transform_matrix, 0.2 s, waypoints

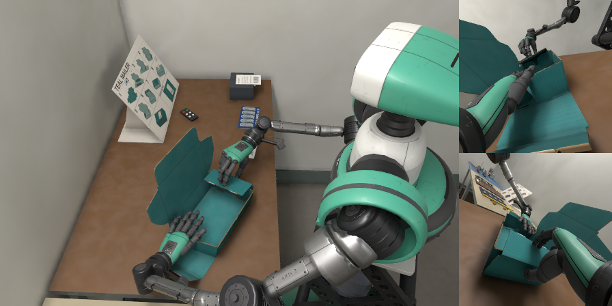R 438 -65 87, 17 51 -84, 28 80 54, 58, tips 15 10 124, 24 83 125, 7 83 126, -10 40 66, -22 39 59. L 465 174 7, -16 -50 -85, -7 87 -49, 27, tips 55 -104 74, 26 -140 101, 4 -153 102, -17 -148 94, -42 -125 80. Base. Camera 107 677 1028, 29 -65 -71, -92 -39 -2
right matrix: -0.947 0.276 0.166 0.438 0.322 0.797 0.511 -0.065 0.009 0.537 -0.844 0.087; gripper: 0.058; thumb: 0.015 0.010 0.124; index: 0.024 0.083 0.125; middle: 0.007 0.083 0.126; ring: -0.010 0.040 0.066; little: -0.022 0.039 0.059
left matrix: -0.985 -0.065 -0.159 0.465 0.022 0.868 -0.496 0.174 0.170 -0.493 -0.853 0.007; gripper: 0.027; thumb: 0.055 -0.104 0.074; index: 0.026 -0.140 0.101; middle: 0.004 -0.153 0.102; ring: -0.017 -0.148 0.094; little: -0.042 -0.125 0.080
base: 0.000 0.000 0.000

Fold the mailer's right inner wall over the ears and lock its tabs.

right matrix: -0.948 0.269 0.168 0.440 0.317 0.791 0.523 -0.059 0.008 0.549 -0.836 0.087; gripper: 0.057; thumb: 0.015 0.010 0.125; little: -0.021 0.039 0.059
left matrix: -0.982 -0.076 -0.174 0.463 0.019 0.871 -0.491 0.174 0.189 -0.485 -0.854 0.002; gripper: 0.028; index: 0.027 -0.144 0.097; ring: -0.018 -0.144 0.099; little: -0.041 -0.123 0.083
